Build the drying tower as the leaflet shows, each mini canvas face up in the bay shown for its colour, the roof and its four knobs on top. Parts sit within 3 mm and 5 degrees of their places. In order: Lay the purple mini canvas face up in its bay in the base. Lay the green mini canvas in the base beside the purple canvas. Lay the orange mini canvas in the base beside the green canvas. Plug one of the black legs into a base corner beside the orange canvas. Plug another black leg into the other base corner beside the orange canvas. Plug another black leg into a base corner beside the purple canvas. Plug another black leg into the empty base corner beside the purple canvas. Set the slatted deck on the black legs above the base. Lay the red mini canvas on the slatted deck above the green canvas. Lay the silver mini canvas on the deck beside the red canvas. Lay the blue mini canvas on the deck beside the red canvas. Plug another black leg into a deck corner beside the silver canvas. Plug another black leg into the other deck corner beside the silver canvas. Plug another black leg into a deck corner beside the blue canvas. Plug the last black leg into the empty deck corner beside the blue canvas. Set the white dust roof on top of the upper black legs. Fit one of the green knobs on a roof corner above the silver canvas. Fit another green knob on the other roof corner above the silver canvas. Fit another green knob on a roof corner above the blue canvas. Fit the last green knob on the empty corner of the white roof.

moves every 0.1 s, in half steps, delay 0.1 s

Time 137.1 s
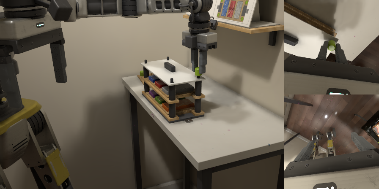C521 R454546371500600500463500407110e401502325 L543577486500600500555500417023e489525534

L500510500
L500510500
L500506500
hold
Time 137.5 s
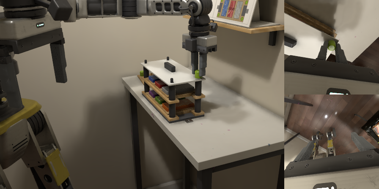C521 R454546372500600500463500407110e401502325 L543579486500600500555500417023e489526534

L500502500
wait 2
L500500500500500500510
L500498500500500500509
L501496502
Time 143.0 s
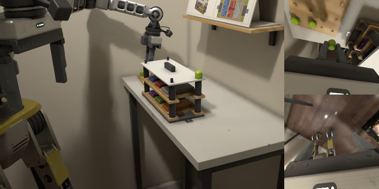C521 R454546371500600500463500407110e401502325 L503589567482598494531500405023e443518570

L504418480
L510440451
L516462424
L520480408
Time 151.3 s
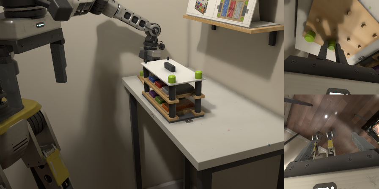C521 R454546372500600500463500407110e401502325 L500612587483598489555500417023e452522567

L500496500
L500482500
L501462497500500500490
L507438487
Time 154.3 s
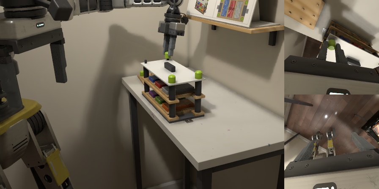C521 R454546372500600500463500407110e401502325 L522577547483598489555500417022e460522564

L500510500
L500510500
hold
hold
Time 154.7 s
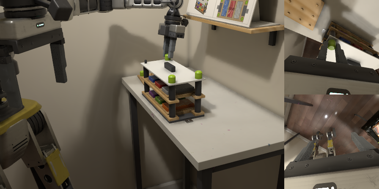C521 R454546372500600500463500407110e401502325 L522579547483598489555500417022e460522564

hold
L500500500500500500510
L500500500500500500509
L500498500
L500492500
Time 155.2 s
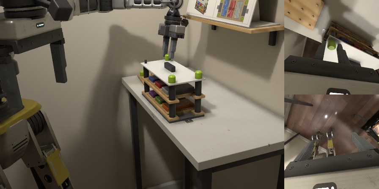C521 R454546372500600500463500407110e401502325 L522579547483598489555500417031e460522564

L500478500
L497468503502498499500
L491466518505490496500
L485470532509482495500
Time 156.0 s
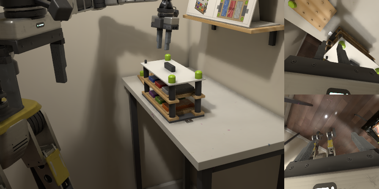C521 R454546372500600500463500407110e401502325 L517573558490599496570504428034e451519568

L472526557517470493500
L471526555517470493500
L471526555515470493500
L471524555516470491500
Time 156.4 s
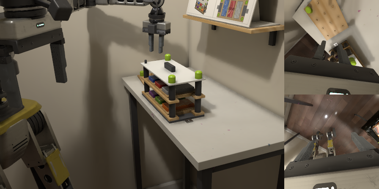C521 R454546371500600500463500407110e401502325 L511579571495600506585507448034e442516571

L471524555516470491500e466496506
L471524555515470493500
L471526555515470493500
L470530558517470493500
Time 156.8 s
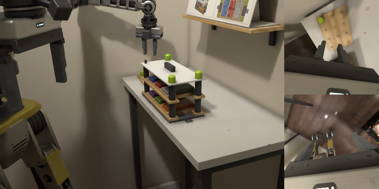C521 R454546372500600500463500407110e401502325 L504585583499599517595506470034e435515572

L469536556517470493500
L471542555517470493500
L475554548515472493500
L480560538512474492500
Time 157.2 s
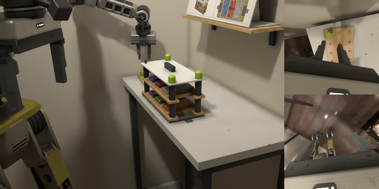C521 R454546372500600500463500407110e401502325 L498593596498596529600503494034e432513572

L488552523507484496500
L496534508504496499500
L500516500
hold
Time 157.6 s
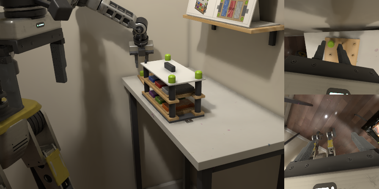C521 R454546372500600500463500407110e401502325 L495604601498594534600500506034e435514572

L500500500
hold
L500502500
L500508500
L501518502e506512500
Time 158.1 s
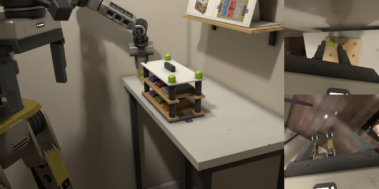C521 R454546371500600500463500407110e401502325 L495605601498594534600500506034e436514572

L501526502
L502528499
L499524498
L500514500
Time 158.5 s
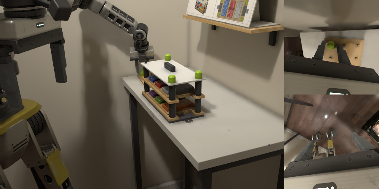C521 R454546372500600500463500407110e401502325 L495610601498594534600500506034e438516571

L500506500
hold
hold
L500500500498500501480
hold
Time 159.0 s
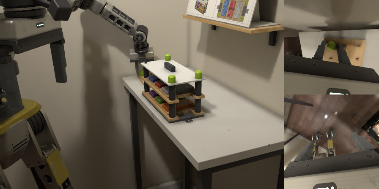C521 R454546372500600500463500407110e401502325 L495612601498594534600500506034e439517571

L500500500500500500500
hold
L500498500
L500482500
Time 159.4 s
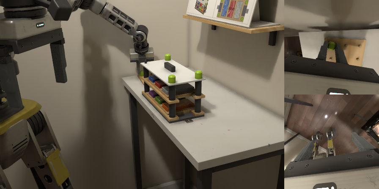C521 R454546372500600500463500407110e401502325 L495612601498594534600500506023e439517571

L501464497500502500500
L501442483500508500500
L502426466500514500500
L504428446500518500500
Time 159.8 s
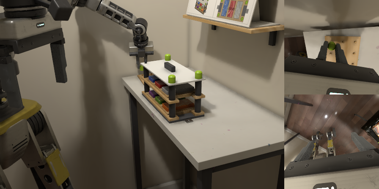C521 R454546372500600500463500407110e401502325 L495602599499594534600500502023e435515572

L508440431500518500500e467494502
L508452418500520500500
L509458414500522500500
L508460412501522502500
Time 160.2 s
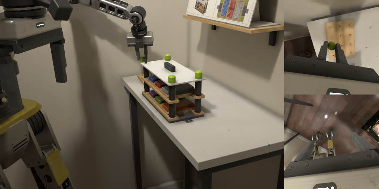C521 R454546372500600500463500407110e401502325 L496590585505594534599499489023e427512572

L508460412499522503500
L507462410498522501500
L507462410498520501500e513510502
L508462412500520500500e521516502
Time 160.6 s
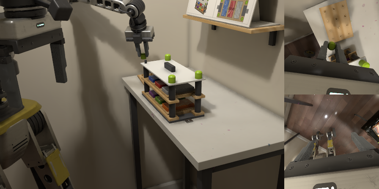C521 R454546372500600500463500407110e401502325 L498579563510594533595500470023e427511572

L509464414500520500500
L507472420500516500500
L506482433498512501500
L504500459
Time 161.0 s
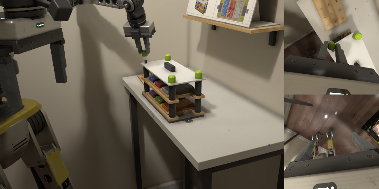C521 R454546371500600500463500407110e401502325 L500572544515594531590500457023e434514572

L502512480500502500500
L500512494
hold
hold
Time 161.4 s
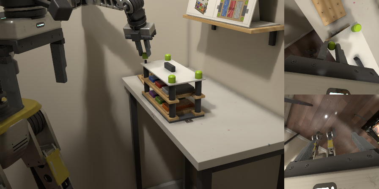C521 R454546372500600500463500407110e401502325 L500574540515594531590500456023e438515571

hold
L502502499
L503506501
L503508501501500502500
L501508502
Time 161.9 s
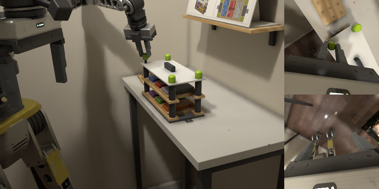C521 R454546372500600500463500407110e401502325 L500575540515594531590500456023e438515571

L500510500
L500510500
L500510500
L500510500
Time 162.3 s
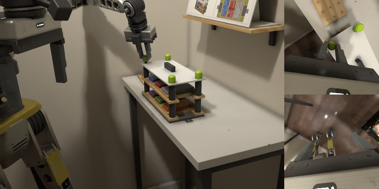C521 R454546372500600500463500407110e401502325 L500576540514594531590501456023e439515571

L500510500
L500510500
L500508500
hold
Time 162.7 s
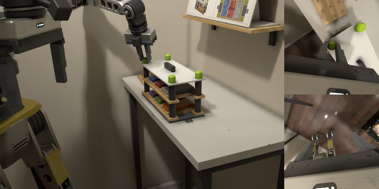C521 R454546371500600500463500407110e401502325 L500579540515594531590501456023e439515571

hold
L500500500500500500510
L500500500500500500509
L500496500
L500492500
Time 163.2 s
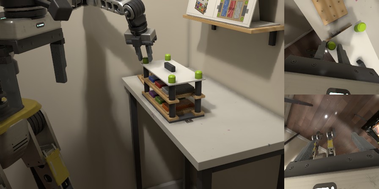C521 R454546372500600500463500407110e401502325 L500579540515594531590501456033e439515571

L500486500
L500474500
L493450498
L486430494
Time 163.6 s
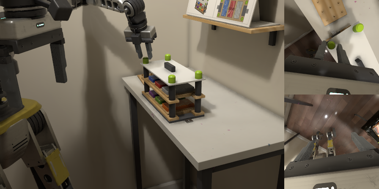C521 R454546372500600500463500407110e401502325 L500575540515594531590500456032e439514571

L472424490e482504503
L460430487e480508504
L453440485501500502500e480500504
L453452485501500502540e480486502
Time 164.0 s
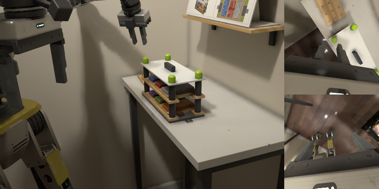C521 R454546371500600500463500407110e401502325 L496561539515594531590500456032e435515572

L465468488501500502540e484482501
L479482494501500502540
L491492497500500500522
L497498499
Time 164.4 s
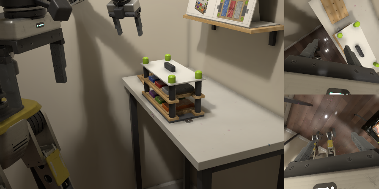C521 R454546371500600500463500407110e401502325 L486552536514594531589501455076e431512572

hold
hold
hold
hold
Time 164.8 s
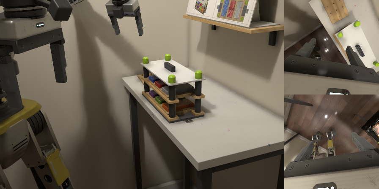C521 R454546372500600500463500407110e401502325 L486551536515594531589501455089e431512572

hold
hold
hold
hold
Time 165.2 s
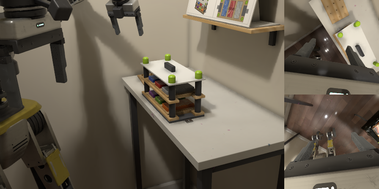C521 R454546372500600500463500407110e401502325 L486551536515594531589501455089e431512572

hold
hold
hold
hold
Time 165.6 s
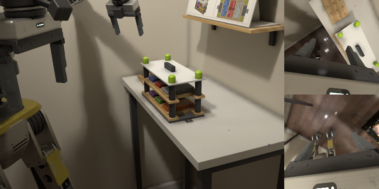C521 R454546372500600500463500407110e401502325 L486551536515594531589501455089e431512572

done
